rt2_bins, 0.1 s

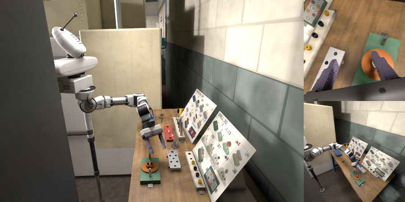R 774 -194 124, 47 -42 -77, -67 -74 0, 66. Camera 1011 -1083 699, -27 91 -32, 96 28 -3

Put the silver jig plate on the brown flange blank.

0 138 138 126 130 128 112 80
